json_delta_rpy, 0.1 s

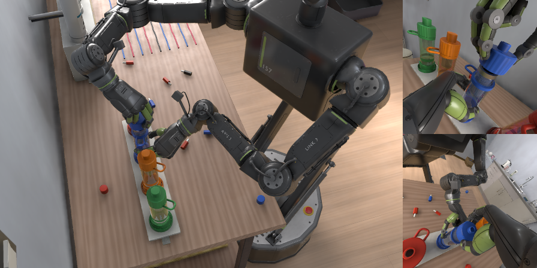R 455 -211 210, 0 1 -100, -33 94 1, 42, tips 16 18 124, 24 75 125, 6 76 125, -10 43 56, -22 41 51. L 455 -208 79, 42 -71 -56, -86 -50 0, 41, tips 14 -17 124, 24 -73 125, 6 -74 125, -10 -42 56, -22 -41 51. Base. Camera 810 429 1120, -40 -42 -81, -73 68 0

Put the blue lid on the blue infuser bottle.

{"right": {"grip": 0.28}, "left": {"grip": 0.28}}
